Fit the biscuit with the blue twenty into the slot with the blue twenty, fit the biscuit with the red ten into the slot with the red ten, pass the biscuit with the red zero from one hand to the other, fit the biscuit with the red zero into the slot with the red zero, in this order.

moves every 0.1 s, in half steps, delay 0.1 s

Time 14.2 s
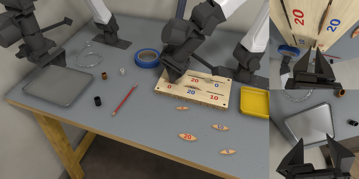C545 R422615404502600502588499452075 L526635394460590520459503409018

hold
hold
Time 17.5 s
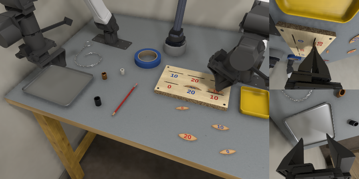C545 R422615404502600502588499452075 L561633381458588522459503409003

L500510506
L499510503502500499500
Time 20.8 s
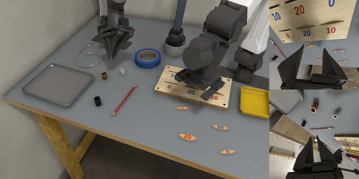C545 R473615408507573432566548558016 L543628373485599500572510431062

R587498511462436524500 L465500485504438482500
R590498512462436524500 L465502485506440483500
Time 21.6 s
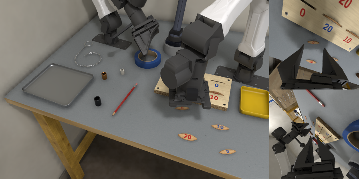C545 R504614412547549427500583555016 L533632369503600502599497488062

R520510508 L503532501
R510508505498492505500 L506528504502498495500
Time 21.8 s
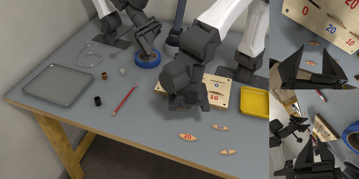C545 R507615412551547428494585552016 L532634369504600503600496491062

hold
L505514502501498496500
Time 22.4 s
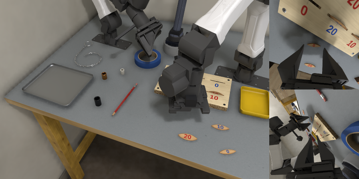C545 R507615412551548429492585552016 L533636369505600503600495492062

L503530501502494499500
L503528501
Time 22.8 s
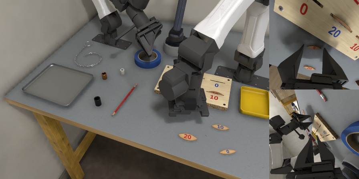C545 R507615412551548429492585552016 L532640369504600503600496494062

hold
hold
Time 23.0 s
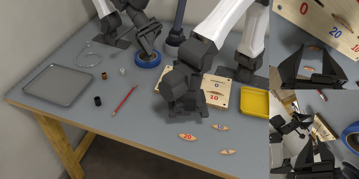C545 R507615412551548429492585552016 L532641369505600503600495494062

L505512502504496499460
L505512502504496499460
L501512502502496499460
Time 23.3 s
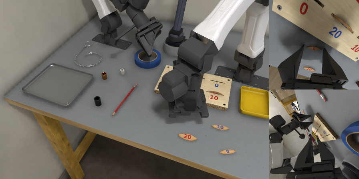C545 R507615412551548429492585552016 L533640369505600504600495494052

L501512502501498497490
L503512501502498499490
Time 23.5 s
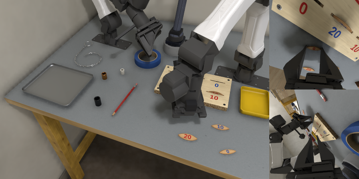C545 R507615412551548429492585552016 L533640369505600504600495495046

L502512499502498499490
L501512502
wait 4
L498476501500498500500
R506502500 L494442502503498503500
R525496487498498501500 L492410524519492506500
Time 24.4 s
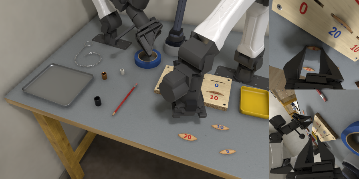C545 R507615412551548429492585552016 L533640370506600504600495495046

R549488470496496499500 L486400550536486510500
R576484451494496500500 L492422571550480508500
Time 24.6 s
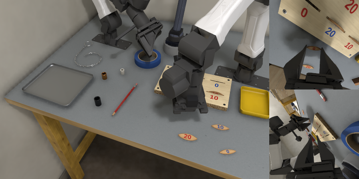C545 R508616412551548429491585552016 L533634371506599509600494496046

R589484440491494499500 L498456575552480502500
R590492442491494499500 L498474571549482499500
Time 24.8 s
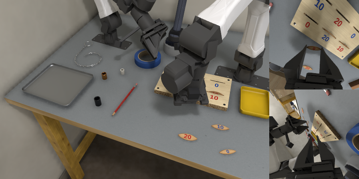C545 R514616408552548430490585551016 L533626378504597525600496500046

R574500447493494498500 L497486561542484499500
R553506457 L498494548533486498500
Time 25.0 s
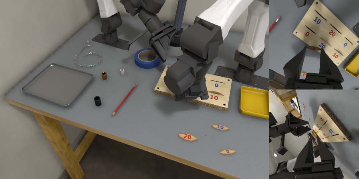C545 R522615403553547429490586549016 L532623384501592539600497505046

R533506462497498499500 L500498534526490497500
R521504471 L500500523518494498500
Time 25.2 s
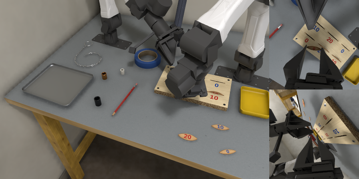C545 R526616399554546430489587548016 L532622389499587549600497508046

R513500478 L502502516514496497500
L502502512
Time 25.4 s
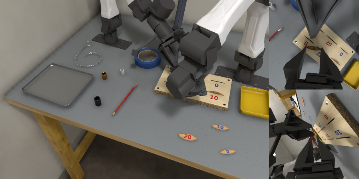C545 R528617397554546430489587548016 L532622391498585553599496510046

R507494491497500499500
hold
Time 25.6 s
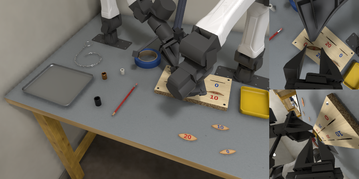C545 R529618396554546430489587549016 L532622392498584555599496510046

hold
R511496483
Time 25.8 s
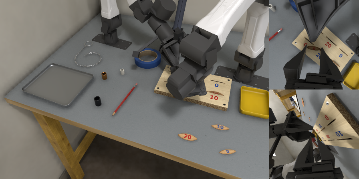C545 R529618396554546430489587549016 L532622392498584555599496510046

R515500476
R517504470
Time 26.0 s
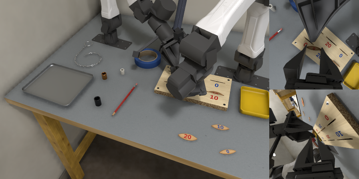C545 R529618395554546430489587549016 L532622392498584555599496510046

R516504473499500498500
R513502478
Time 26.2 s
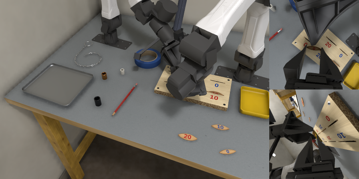C545 R530619393554546430489587549016 L532622392498584555599496510046

R511500483
R509498488
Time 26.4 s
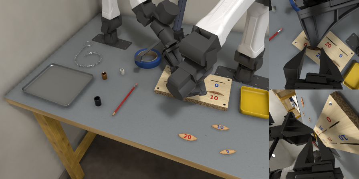C545 R531620392554546430489587549016 L532622392498584555599496510046

hold
hold
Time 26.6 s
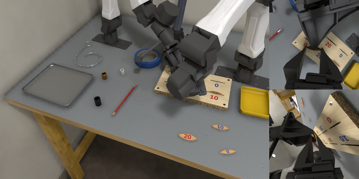C545 R531620391554546430489587549016 L532622392498584555599496510046

hold
R505494492497498499484
hold
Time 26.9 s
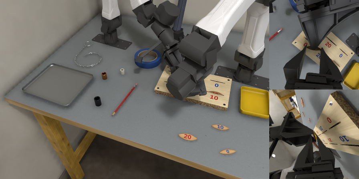C545 R531620391554547430489586549016 L532622392498584555599496510046

hold
R507492491497500499500
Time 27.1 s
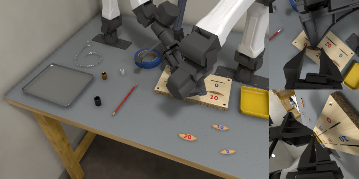C545 R531621391554547430489586549003 L532622392498584555599496510046

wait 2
R505492492 L502502506506498498513
hold
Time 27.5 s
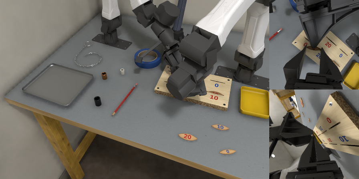C545 R531621391554547430489586549003 L532622392498584555599496510046

hold
hold
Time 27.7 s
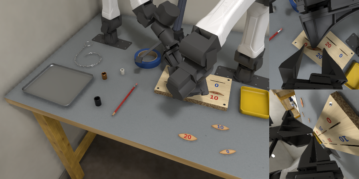C545 R531621391554547430489586549003 L532622392498584555599496510059

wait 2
L501492478502500499500
R505492492499500498500 L501480449497500503500
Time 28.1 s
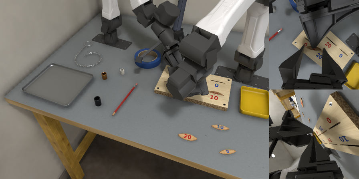C545 R531621391554547430489586549003 L532621391498583555599496510059

R502490495509504497500 L503474408489500510500
R497494499523512494500 L508474382481500518500
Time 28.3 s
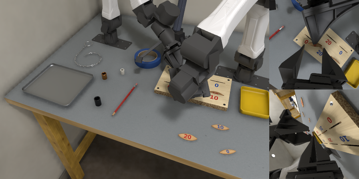C545 R531620391554547430489586549003 L532619386497584554599497510059

R491504503542520493500 L516480373475502520500
R485508505554526491500 L519488382472502517500
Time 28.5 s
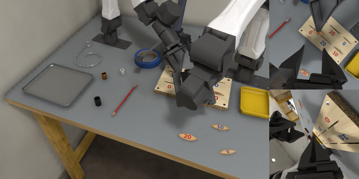C545 R531622391551553433492581558003 L532617375491587548599505511059

R485500505560528489500 L520494410479502512500
R487496505562530488500 L517498436486502507500
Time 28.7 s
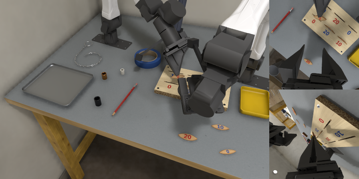C545 R529623392547564439499569572003 L533616365486590540599511510059

R488502507562530490500 L510500462491502503500
R486512509563530492500
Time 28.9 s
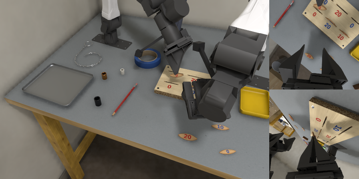C545 R528622393545573448509554584003 L535615360484591537599514509059

R485516512559528493500
R487514511555526493500
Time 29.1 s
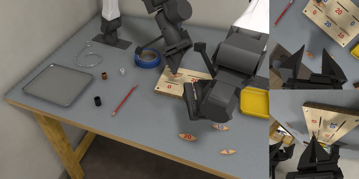C545 R527623394543581459518536591003 L535615359484592536599514509059

R490512508547522494500
R493512505540520494500
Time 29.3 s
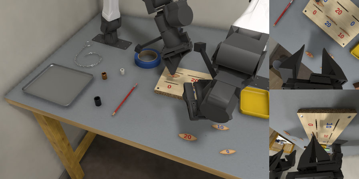C545 R526624395542586470526520594003 L535615359484592536599514509059

R497516503530514495500
R498520501522510496500
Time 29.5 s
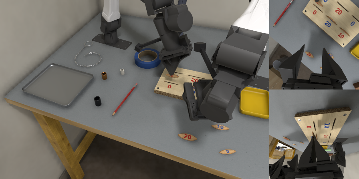C545 R525625396542588478531509595003 L535615359484592536599514509059

R497528503515506499500
R497532503
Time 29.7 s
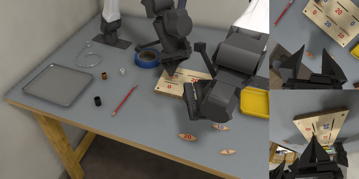C545 R525627396542589482534504594003 L535615359484592536599514509059

R499524503
hold
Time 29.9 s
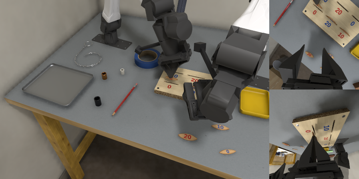C545 R525629396542589482534503594003 L535615359484592536599514509059

hold
hold
R498518505507504502500
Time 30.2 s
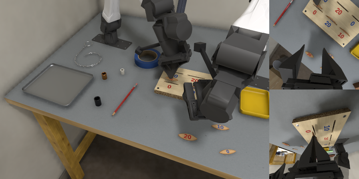C545 R525629396542589482534503594003 L535615359484592536599514509059

R498522505
R496528506510504503500
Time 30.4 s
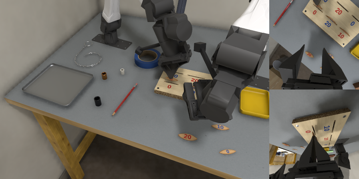C545 R525630396541589483535502594003 L535615359484592536599514509059

R496528506510504503500
R498528505
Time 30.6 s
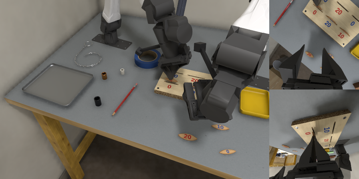C545 R525631396541590484535501594003 L535615359484592536599514509059

R497522503507502502500
R499520503504496501500
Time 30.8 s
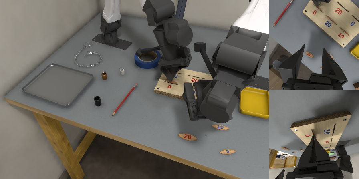C545 R525633396540590485536500593003 L535615359484592536599514509059

R499520503502492499500
R499520503
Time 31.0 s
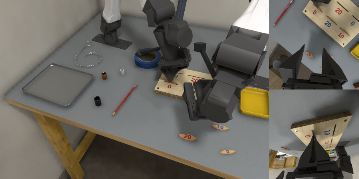C545 R525633396540590486534500594003 L535615359484592536599514509059

R497522503
R496524506504498501500
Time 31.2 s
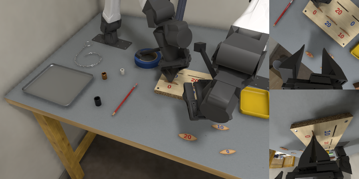C545 R525634396541590486533500594003 L535615359484592536599514509059

R495526508507498502500
R491524512508500504500
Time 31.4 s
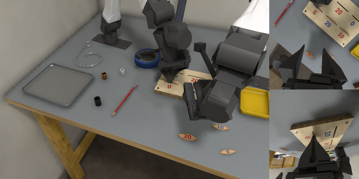C545 R525635396541590486533500595003 L535615359484592536599514509059

R490526512508500505500
R488526513
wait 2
R494512506505500502500
R498500501500500500515
R500498500
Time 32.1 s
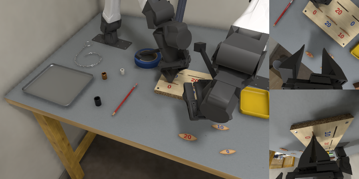C545 R525635396541590486533500595003 L535615359484592536599514509059

hold
hold
